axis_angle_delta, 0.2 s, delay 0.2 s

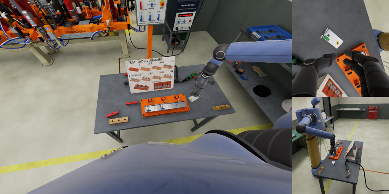R 562 -482 118, -4 7 -100, -84 53 8, 20, tips 0 -22 176, 15 21 178, -15 20 178. Base. Head -8 58. Camera 124 -19 844, 52 -7 -85, -14 -99 -1

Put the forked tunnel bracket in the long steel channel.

position: 1.8 -7.6 -1.4; rotation: 0.08 0.13 -0.99 31.9; gripper: 1.9; thumb: 0.0 0.0 0.1; index: 0.0 -0.1 0.0; middle: 0.0 0.0 0.0
base: 0.0 0.0 0.0
